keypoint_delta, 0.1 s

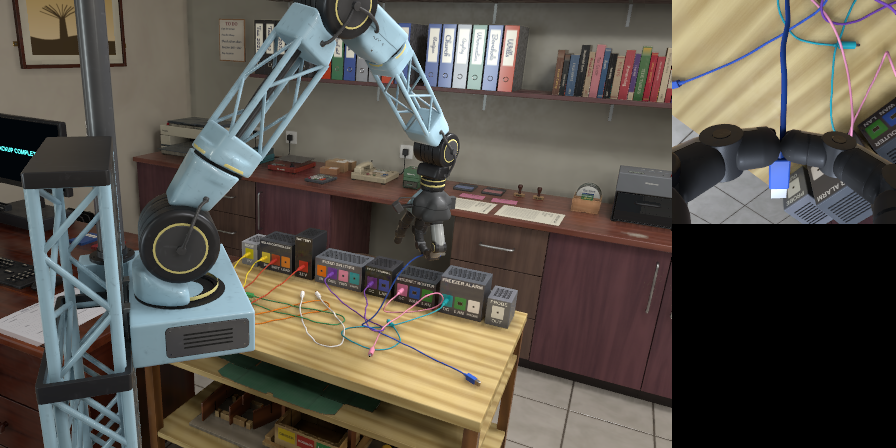R 246 503 1331, 0 100 6, -29 -6 95, 0, tips 0 -15 158, 30 107 170, 0 8 160, -30 107 170. Base. Camera 1565, 1 31 95, 100 -4 0

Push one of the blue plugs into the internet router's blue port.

R497542535500500504493500501t500502499i500500500m500495497r500500500 B500500500
